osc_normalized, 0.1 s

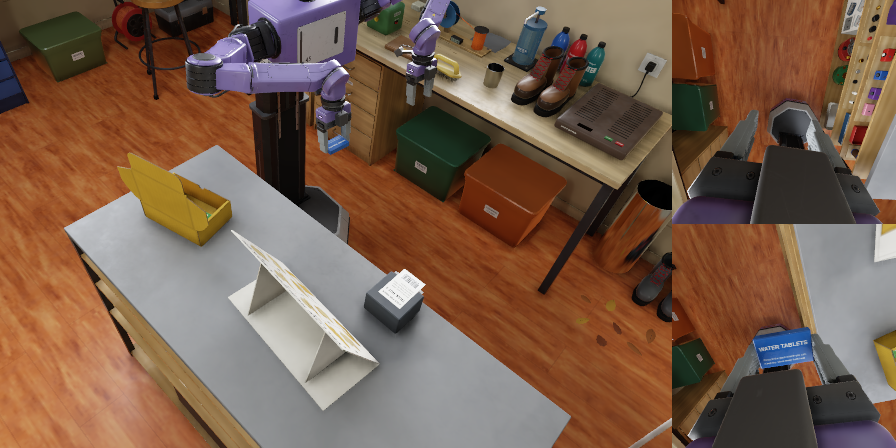R 428 -188 1073, 14 0 -99, -1 -100 0, 73. L 428 179 1086, 14 0 -99, 0 -100 0, 71. Base. Camera 1305 -1008 2065, -47 46 -75, 65 76 6

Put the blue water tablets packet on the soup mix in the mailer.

[0.000, 0.000, 0.000, 0.000, 0.000, 0.000, -0.53, 0.003, -0.001, -0.001, 0.000, 0.000, 0.000, -0.50, 0.008, 0.000, -0.058]
